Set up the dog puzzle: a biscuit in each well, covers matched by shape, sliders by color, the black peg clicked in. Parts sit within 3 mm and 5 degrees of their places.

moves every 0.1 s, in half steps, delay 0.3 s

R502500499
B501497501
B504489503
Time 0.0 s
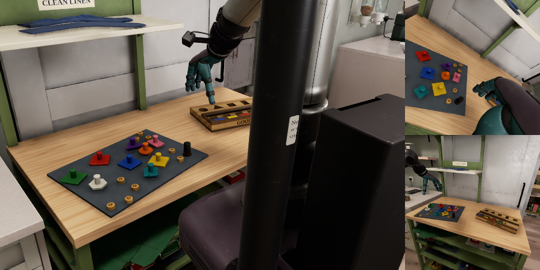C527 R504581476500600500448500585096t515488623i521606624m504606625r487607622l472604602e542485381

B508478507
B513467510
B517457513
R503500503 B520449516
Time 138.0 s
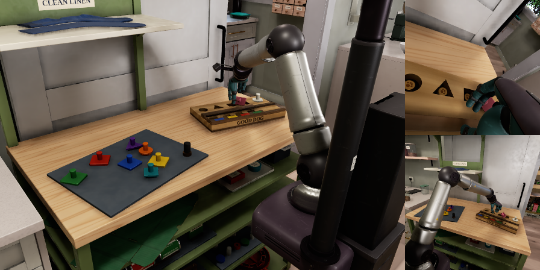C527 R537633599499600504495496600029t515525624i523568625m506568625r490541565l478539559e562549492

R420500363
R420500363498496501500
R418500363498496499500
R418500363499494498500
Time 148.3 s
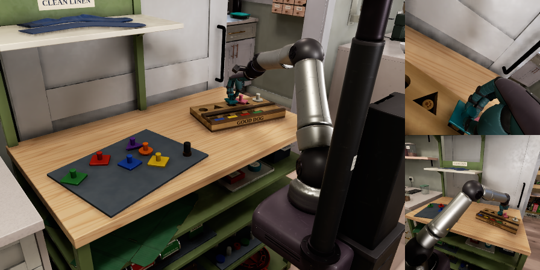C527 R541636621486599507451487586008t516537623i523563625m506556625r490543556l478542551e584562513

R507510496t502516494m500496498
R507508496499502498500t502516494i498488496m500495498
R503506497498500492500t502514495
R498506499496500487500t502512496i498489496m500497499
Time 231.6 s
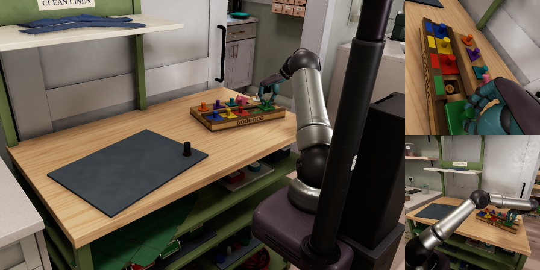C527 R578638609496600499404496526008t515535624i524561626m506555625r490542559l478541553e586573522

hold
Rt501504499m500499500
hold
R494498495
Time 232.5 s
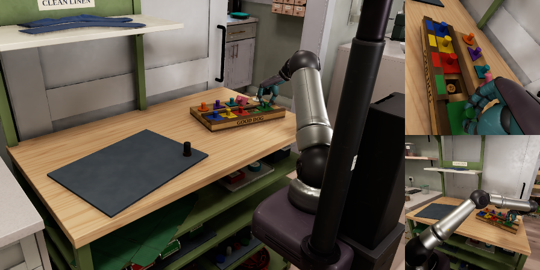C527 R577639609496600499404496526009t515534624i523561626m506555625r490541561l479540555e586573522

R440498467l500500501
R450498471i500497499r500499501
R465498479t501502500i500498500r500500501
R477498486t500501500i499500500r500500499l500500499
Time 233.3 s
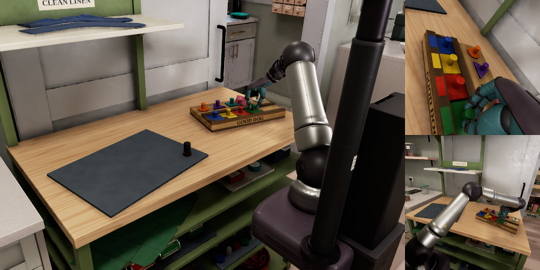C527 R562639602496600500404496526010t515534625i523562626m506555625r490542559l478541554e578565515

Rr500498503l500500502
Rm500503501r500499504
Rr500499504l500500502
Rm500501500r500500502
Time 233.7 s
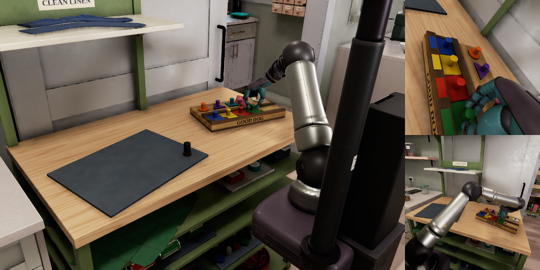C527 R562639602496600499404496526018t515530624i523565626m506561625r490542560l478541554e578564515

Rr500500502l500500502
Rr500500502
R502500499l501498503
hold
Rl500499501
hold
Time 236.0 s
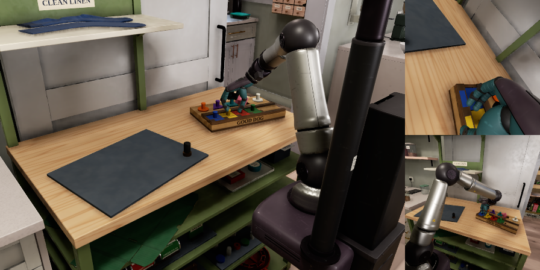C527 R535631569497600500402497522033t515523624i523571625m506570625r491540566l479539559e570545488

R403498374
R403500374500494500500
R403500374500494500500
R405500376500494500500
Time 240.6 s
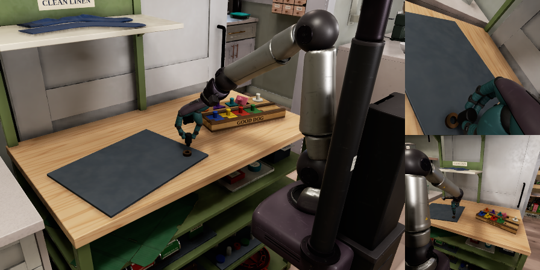C527 R496632519497600500401497516017t515531624i523563625m506562625r490541557l479541552e572536460

R604486613500542500500t502521492m500490495r499501499
R605494615500544500500
R605498617500544500500
R605498617500544500500
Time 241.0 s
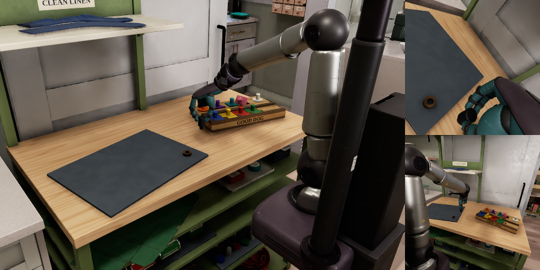C527 R508623533497600501406497535016t515531624i523563625m506562625r490542556l478542551e576535457

R605500617502542499500t502523492m499489495
R605500617502542499500r500501500
R605500615502542499500
R605498615500544500500
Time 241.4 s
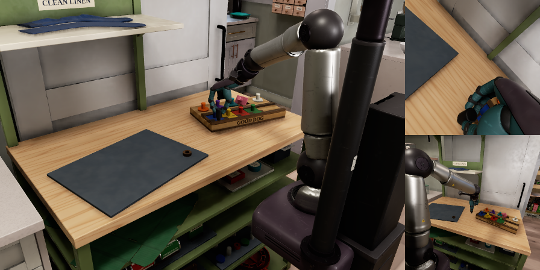C527 R524623552497600501417497556016t515531624i523562625m506562625r490543556l478542551e575535461

R605498615500544500500
R605498615500544500500e472526569
R605500615501542498500
R605500615501542498500
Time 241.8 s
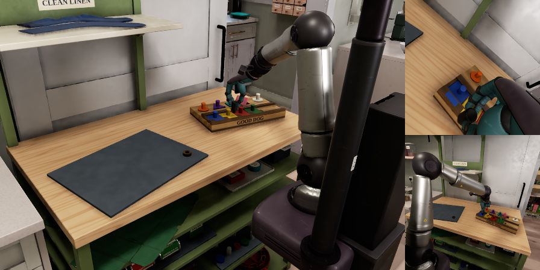C527 R540623570497600502432497573016t515531624i523563625m506562625r490543556l478542551e572537469

R603500616502542499500t502525490i498486495m500488494
R601504612502542499500t502524491i498487495m500489495
R589522599502536499500t502523491
R571544579502530499500t502527489i498485494m500487494
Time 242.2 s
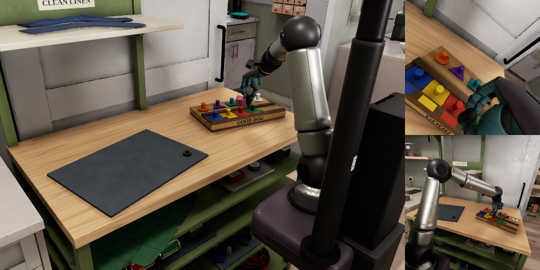C527 R554623586498600502448497585016t515531624i523563625m506562625r490543556l478542551e568542480

R548556551502520499500t503531487i498484494m500485493
R526556526t503533485i498483493m499484492
R511538509t502526490i498486495m499487494r500500499
R504520501500502500500t502521492i498489496m499489495
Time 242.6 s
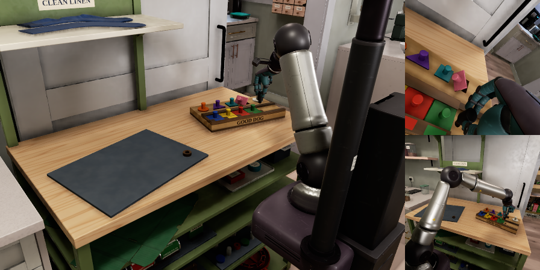C527 R570627604499600503468497595016t515531624i523562625m506562624r490543556l478542551e567548493

Rt502521493m500490496
Rt502520493
hold
hold
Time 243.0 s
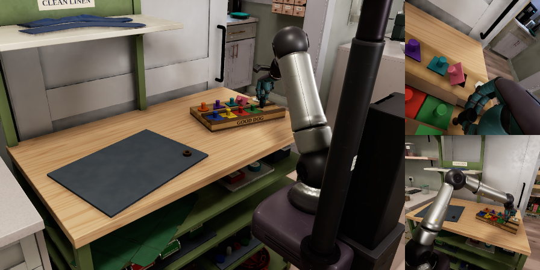C527 R572633606499600503471497596016t515531624i524562625m505562625r490543556l478542551e567551498

hold
Rt502521492
R499498496i498488496
hold
Rt502522492m500489495
hold
R499498498
hold
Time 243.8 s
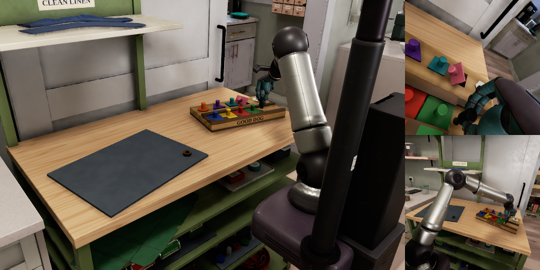C527 R572633606499600503472497596016t515531623i524562625m505562625r490543556l478542551e567551498

hold
R501504498502500501500
R501510498
R501516496
R499516496
R499520498502500499500
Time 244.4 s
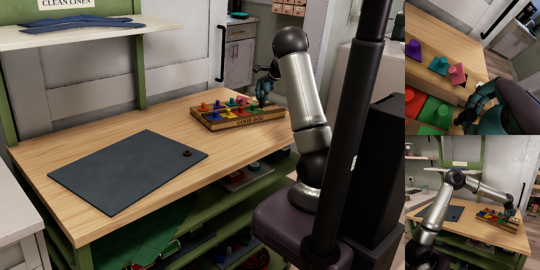C527 R572633606499600503471497596016t515531623i524562625m505562625r490543556l478542551e567551498

R499520498
hold
hold
R502506499t503526490i498485495m500487494
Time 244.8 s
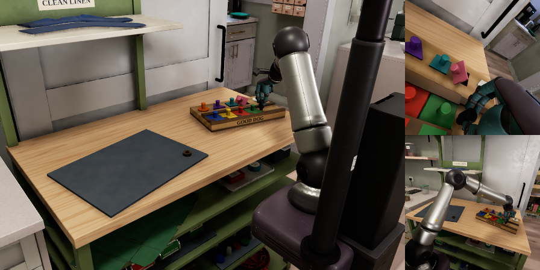C527 R571636606499600504472496596016t515531623i524562625m505562625r490543556l478542551e568551498

Rt504529488i497484494m500486493
Rt504533485i497482492m500484492
Rt504532486i497482493
Ri497483493m499485493
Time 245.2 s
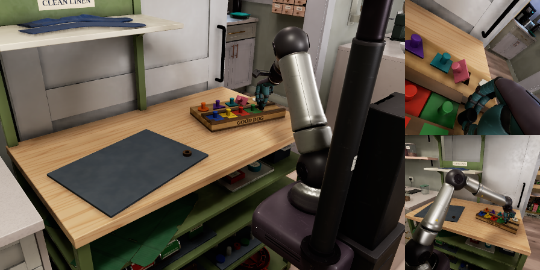C527 R571637606499600504472496596016t515531623i524562625m506562625r490543556l478542551e568552499

R499508498
R499514498t504530487i497484494
R501520498
R502524499t504529488m500487494
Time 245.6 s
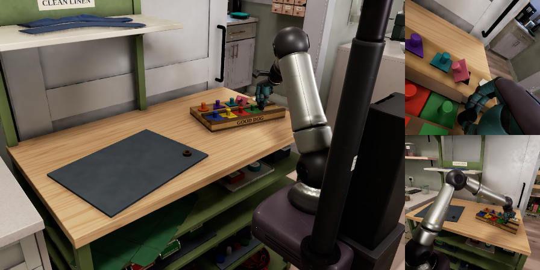C527 R571638606499600504472496596016t514531624i523562625m506562624r490543556l478542551e568552499

R502528499
R502530499
R502526499
Ri499486495e496508507
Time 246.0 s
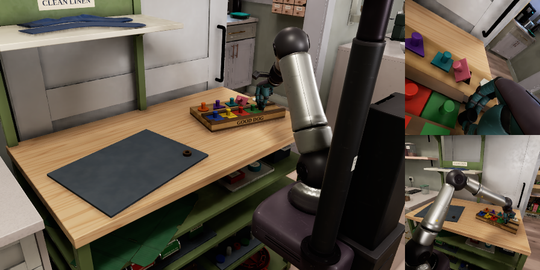C527 R571639606499600505471495596016t515531623i523562625m505561624r490543556l478542551e568552499

hold
Rt504530487i498485495
hold
hold
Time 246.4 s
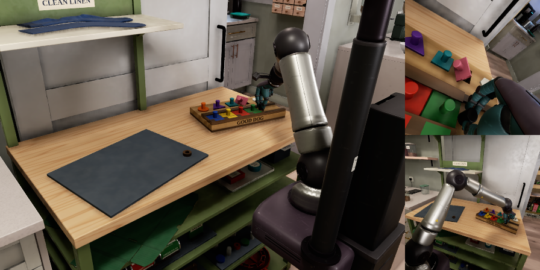C527 R572640606499600505472495596015t515531623i524562625m505561624r490543556l478542551e568552500

R500512500
R500504500
R500500500
R500496500
hold
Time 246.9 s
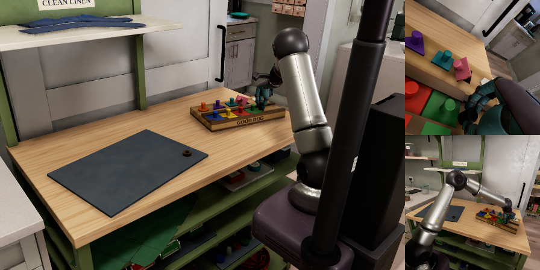C527 R572640606499600505472495596015t515532623i524562625m505562624r490543556l478542551e568552500

Rt503523491i498489496m500490495
Rt501508498i499496499m500496499
R500500500t500499500i500501500m500501500
Rt500497500i500503500m500503500
Rt500496500i500505500m500505500
R501500498t500495500i500507500m501508500r500498504l500499504
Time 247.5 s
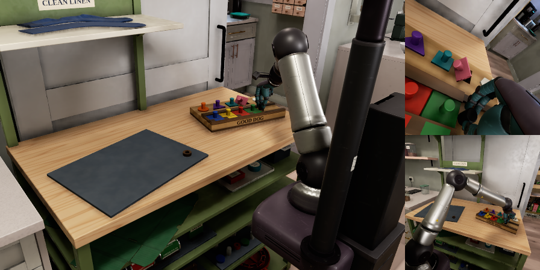C527 R571639606499600504471496596016t515531623i524562625m505562625r490543556l478542551e567552499

R501496498t500495500m501505500l500499503
R501482498r500498507l501498505
R501464498t500494501i500506501m501506501l500500503
R501436498t500483501i500517500m500518501r500500504l500500503
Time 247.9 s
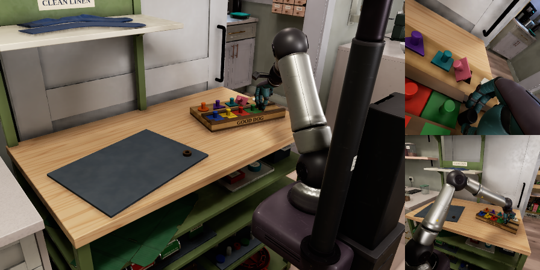C527 R571640606499600504472496596027t515526624i524567625m505567625r490542557l478541551e567552500

R501412498t500472501i500528500m500529501r500500502l500500502
R501388496t501473499i500528499m500529500r500500502
R502374493t501481497r500500502l501500501
R504374491i499507499m500508499l501500501
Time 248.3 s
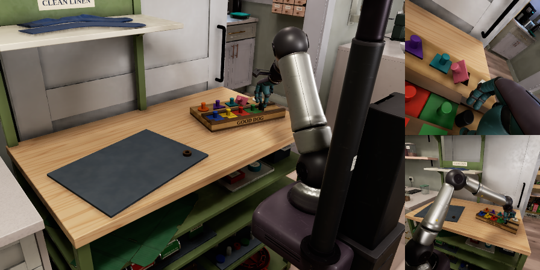C527 R571635606499600504471496596045t514517624i524577626m506577626r490540563l478540556e567551498

R504386484t500496499e498482471
R508420477l500499501
R510450470
R507478475
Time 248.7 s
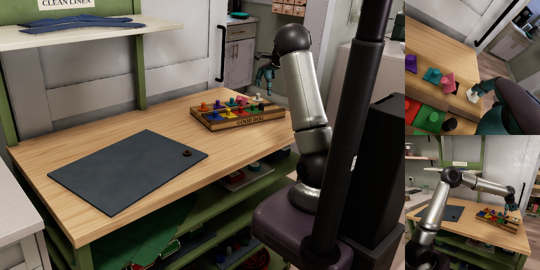C527 R572620605499600504471495596096t515490623i524605625m506605626r490540566l478540558e567548493

R506490484
hold
hold
hold
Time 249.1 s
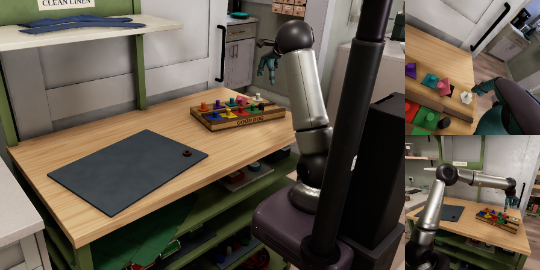C527 R573607602499600505472495596096t515487623i523604625m506606625r490540566l478539559e567545488

R488504501504498499500t500512502i500489501m500488500
R474510505507498496500
R461514509514496492500t500514501i501490500m500489500
R456518513519494488500t500510500i501492499m500488500
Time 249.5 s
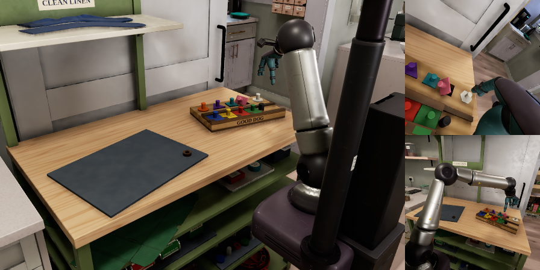C527 R573607601499600504472496596096t515488623i523603625m506606625r490540566l478539559e567545488

R454518513525494484500t500509499i500491499m500488500
R454520513527494484500t500510500i500490500m500488500
R454522513527494484500t500511500i500488500m500488500
R454524513527494484500t500511500i500488500m500488500
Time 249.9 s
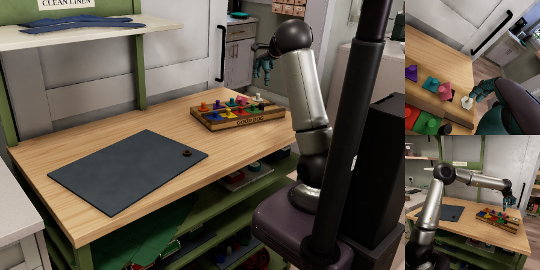C527 R568609603502599510470491595072t515504625i524590626m506591626r490540566l478539559e566545486

R454526515527492484500t500509500i500489500m500494500
R456528515527492484500t500508500i500494500m500494500
R459528516527492484500t500503499i500497499m500496499
R461530516527494484500t501516496i499491498m500489497r500500498l501500498
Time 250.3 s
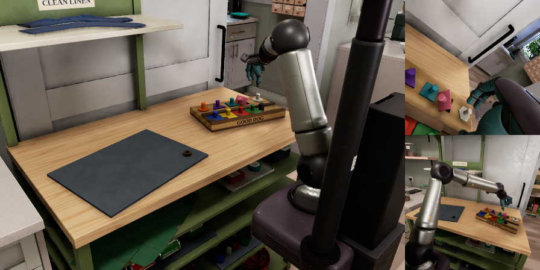C527 R560613606511596526465480591040t515518625i524573626m506573626r490540566l478539559e563544484

R463534517527494484500t500504499i500498499m500498499r500499500l501500500
R466536518527494484500t501512498i499495499m500495499r500500498l500500499
R470540519525494484500t499494502i500505501m500505502r500500501l500500501
R475542520523494487500l500500501
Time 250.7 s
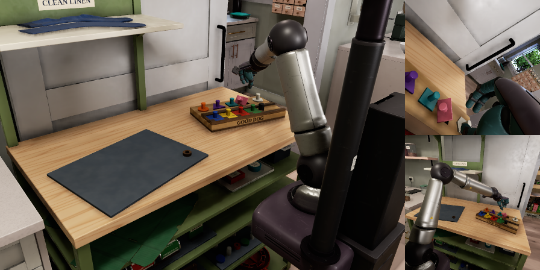C527 R554617610518590539459471586020t516530623i523565624m506565624r490540565l479539558e561545484

R478542519518494489500
R485542519513496494500
R491542519507498496500
R497540518
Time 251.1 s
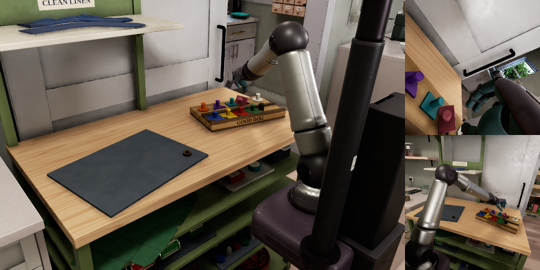C527 R549624613524582551453463580027t515527624i523568625m506568625r490540566l479539559e563546488

R500528513502500499500
hold
hold
hold
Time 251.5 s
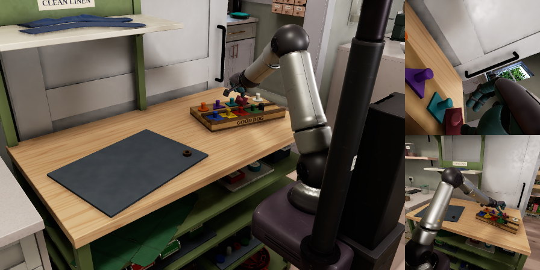C527 R548630617525580555451461578029t515525624i523569625m506569626r490540566l479539559e566549495

hold
R503508503501502498500
R504516505503506495500e482514511
R505526509504508493500e471520515
R503528510506510492500e465522516
